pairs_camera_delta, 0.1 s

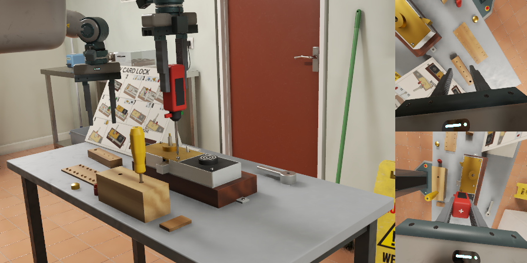R -56 -109 1077, 5 97 24, 74 -19 64, 42. L -279 -34 1337, 5 97 24, -98 10 -19, 54. Base. Camera 417, -5 -97 -24

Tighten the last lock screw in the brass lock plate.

R: position x=+1 y=+7 z=+2 grip=-11 | L: position x=+0 y=+0 z=+0 rotation rx=+0.1 ry=-0.1 rz=+0.0 | base forward=+0 left=+0 turn_left=+0.0
